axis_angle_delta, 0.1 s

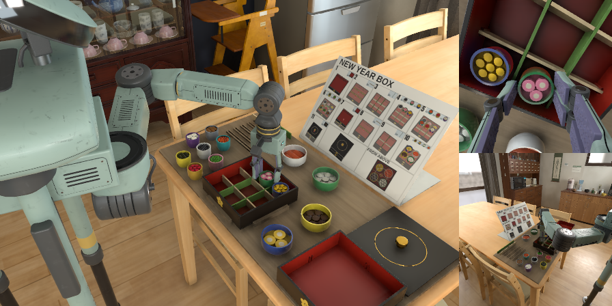R 624 146 773, 0 0 -100, -64 77 0, 49. Base. Camera 241 -670 1523, 25 76 -60, 94 -34 -3

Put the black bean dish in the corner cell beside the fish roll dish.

position: 0.0 0.1 1.7; gripper: 6.1
base: 0.0 0.0 0.0
